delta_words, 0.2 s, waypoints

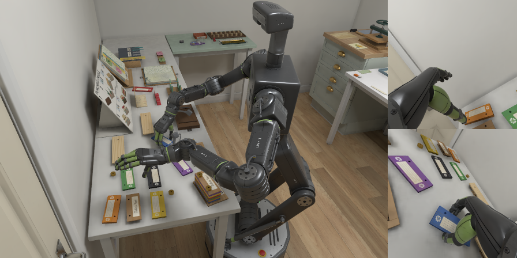R -137 912 1126, 0 100 0, -66 0 -75, 53, tips 15 11 124, 23 79 125, 6 78 125, -10 41 60, -22 40 54. L -224 746 756, -66 74 -13, 72 67 15, 96, tips 15 12 123, 21 -106 124, 4 -106 125, -13 -107 122, -28 -104 102. Base. Camera 927, 0 60 80, 100 -1 0

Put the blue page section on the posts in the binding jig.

R down 1 tipaway 0 close 16t500507500i500497500m500497500r500500499l500500500 L right 0 B500500500
